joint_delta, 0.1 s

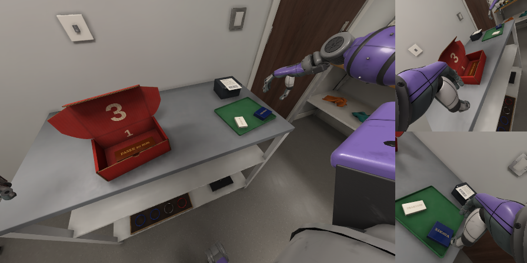R joints 87 101 -68 80 121 -49 -38, 416 -603 125, 3 1 -100, 99 12 3, 61, tips 15 9 124, 21 85 125, 4 85 125, -13 85 121. L joints 37 63 14 129 92 -77 -13, 411 243 175, 11 -14 -98, -63 75 -17, 40, tips 15 -19 125, 21 -75 125, 4 -74 125, -12 -75 121. Torso joints 385. Base. Head -33 48. Camera 167 -42 443, 56 -36 -74, -54 -84 0

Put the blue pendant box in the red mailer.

R491498476511509535494501t500501500i500500500m500500500 L501500499500500500500501t500500500i500500500m500500501r500500500
